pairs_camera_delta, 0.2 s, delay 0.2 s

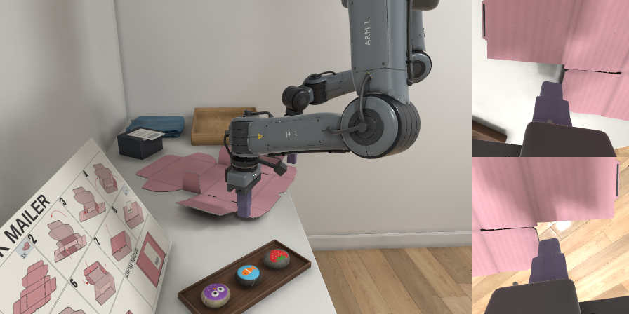R 186 8 1254, 0 92 39, 45 -35 82, 0. L 21 138 950, -1 92 39, 45 -34 83, 0. Base. Camera 535, 1 -92 -39

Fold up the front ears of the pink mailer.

R: position x=-1 y=+22 z=+9 rotation rx=-0.8 ry=-0.3 rz=+0.6 | L: position x=+0 y=+21 z=+10 rotation rx=+1.0 ry=+0.2 rz=-0.4 grip=+1
